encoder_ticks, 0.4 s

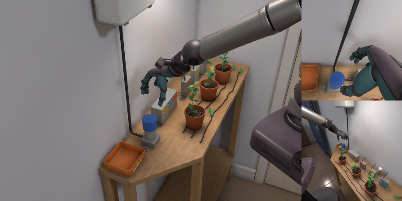R joints -95 21 -53 112 -2 16 53, 410 366 205, 1 28 -96, 100 7 3, 69, tips 15 5 124, 23 89 125, 6 89 125, -10 40 66, -21 39 60. Torso joints 688. Camera -359 847 851, 69 -42 -59, -55 -84 -4
968,2291,1448,3321,2029,2233,2650,69,15,5,124,23,89,125,6,89,125,-10,40,66,-21,39,60,688

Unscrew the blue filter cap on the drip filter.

931,2447,1430,3212,2020,2411,2718,70,15,5,124,23,90,125,6,89,125,-10,40,66,-21,39,60,688
